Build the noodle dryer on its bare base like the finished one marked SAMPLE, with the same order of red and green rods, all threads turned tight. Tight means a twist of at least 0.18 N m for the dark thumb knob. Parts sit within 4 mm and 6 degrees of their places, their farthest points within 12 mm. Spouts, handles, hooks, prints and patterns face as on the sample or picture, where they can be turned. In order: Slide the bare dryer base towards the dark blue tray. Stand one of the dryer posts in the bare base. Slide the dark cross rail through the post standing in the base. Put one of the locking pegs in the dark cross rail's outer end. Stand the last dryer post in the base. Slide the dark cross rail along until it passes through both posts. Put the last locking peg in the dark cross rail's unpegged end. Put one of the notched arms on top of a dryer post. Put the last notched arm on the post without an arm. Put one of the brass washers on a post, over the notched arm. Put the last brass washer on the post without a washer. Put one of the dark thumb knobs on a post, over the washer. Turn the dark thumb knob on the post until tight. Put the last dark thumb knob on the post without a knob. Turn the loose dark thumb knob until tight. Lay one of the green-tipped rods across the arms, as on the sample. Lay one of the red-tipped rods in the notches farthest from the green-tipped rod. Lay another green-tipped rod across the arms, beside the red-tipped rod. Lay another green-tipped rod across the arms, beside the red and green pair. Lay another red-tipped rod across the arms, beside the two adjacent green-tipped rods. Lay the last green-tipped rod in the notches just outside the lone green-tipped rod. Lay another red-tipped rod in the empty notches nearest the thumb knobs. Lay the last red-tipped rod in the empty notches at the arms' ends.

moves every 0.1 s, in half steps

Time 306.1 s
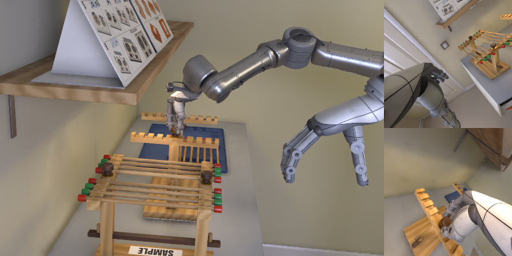C518 R493613587500600500458499591023t515531634i525570636m506569636r489563631e586545603 L560575424500600500600500493103t509510633i525388635m506387635r489387631e646566372

R505498504500424500500r500502500
R506498505497404500500t500499500i500501500m500501500e531486592
R506500505497398500500t500498500i500502500m500503500r500503500e535492588
R505500504498398499500t499496500i499504500m500504500r500504500e534502575
R503500500498398499500t500497500
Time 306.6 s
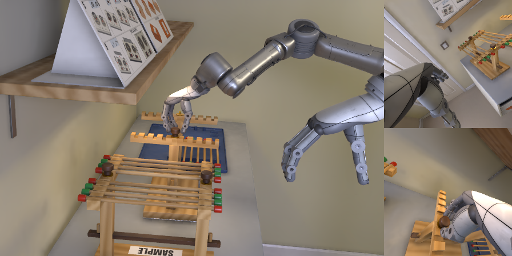C518 R494613588501600501405500532029t515528634i525574636m506572635r489567631e594541624 L560575424500600500600500493103t509510633i525388635m506387635r489387631e646566372

R503498500497402500500
R503498502498408503500m500501500r500503500e512516528
R502498504498414503500i501500499r500506500
R502498504497418500500i501499499r500506500
R502498504498422499500
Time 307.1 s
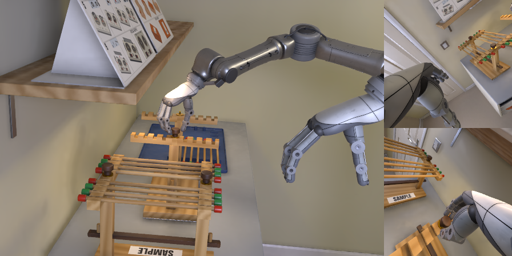C518 R494613588500600501412500453032t515526634i525575635m506574635r489574632e597546631 L560575424500600500600500493103t509510633i525388635m506387635r489387631e646566372

R502500501498426499500
R503500500500432500500
R506500499500440500500
R507498500498458499500
R507498500498480499500
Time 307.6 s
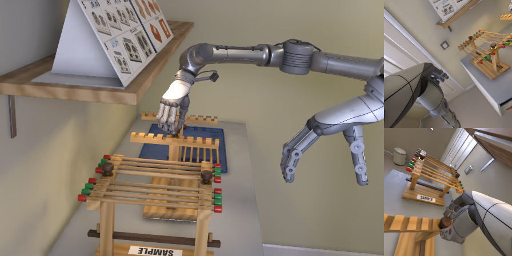C518 R493613587500600500450500413032t515526634i525575635m506574635r489575632e591557621 L559575424500600500600500493103t509510633i525388635m506387635r489387631e646566372

hold
hold
hold
hold
hold
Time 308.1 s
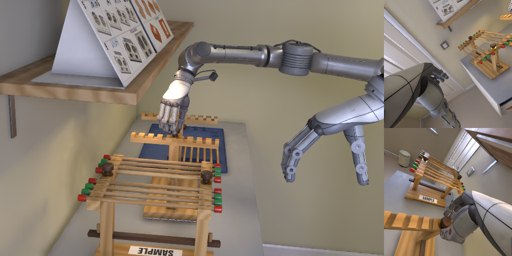C518 R494613587500600500453500412032t515526634i525575635m506574635r489575632e590557620 L560575424500600500600500493103t509510633i525388635m506387635r489387631e646566372

R504500501
R506500502
hold
hold
hold
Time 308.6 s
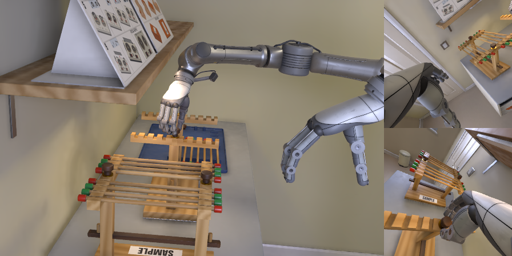C518 R494613587500600500452500412032t515526634i525575635m506574635r489575632e590557620 L560575424500600500600500493103t509510633i525388635m506387635r489387631e646566372

R504498501500516500500t500502500i500499500m500498500r500498500
R504498501502534501500t501505500i500496500m500495500r500494500e515482533
R506498502502548501500m500495500
R506498502500560500500t501504500i500496500m500496500r500496500
R504498501499570502500t500506498i499497499m500498499r500497500
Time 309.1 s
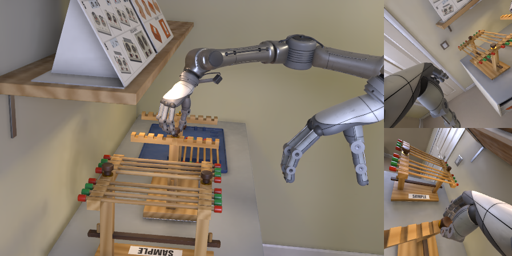C518 R494614587501600501426501432025t515530634i525571635m506571636r489569632e595551629 L560575424500600500600500493103t509510633i525388635m506387635r489387631e646567372

R504498501499576502500t502522493i498489497m500493497r500497500e512438507
R504498501499580502500t504535485i498482493m500489495
R504498501499580502500t504534485m500488495
R503498500500568503500t503532487i497481493m499487495r500498500
R502496501502554501500t503530488i497482494
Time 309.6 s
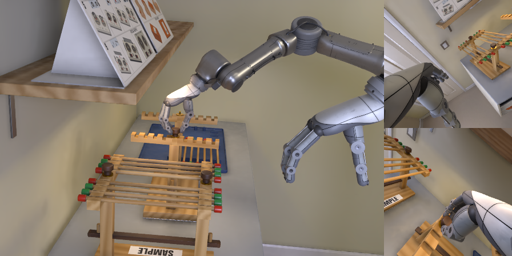C518 R494614587500600500400500493020t516534633i526570635m507570635r489566632e597539629 L560575424500600500600500493103t509510633i525388635m506387635r489387631e646566372

R502496501500534500500t502527490i497484495m499488496
Rt502524491i498486495m500490496
Rt501521493i498488497m500491497
Rt501518494i498490497m500492497
R503498502502502501500t501515495i498491497
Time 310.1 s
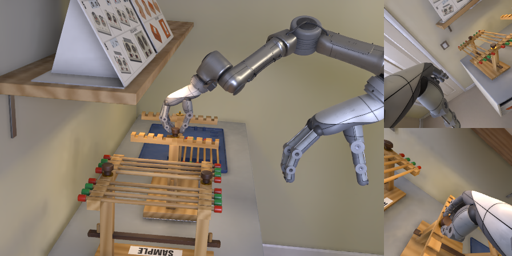C518 R494614587500600500400500508021t516533634i526570635m506570636r489565632e596539627 L560575424500600500600500493103t509510633i525388635m506387635r489387631e646566372

R502500504502504501500t500514496i498492497m500493497
R502500504500510500500t500513497i498492498
R504500505500528500500t501517495i498491497m500492497
R503500502500548500500t501521493i498490497
R503500502500558500500t501520493e479500455
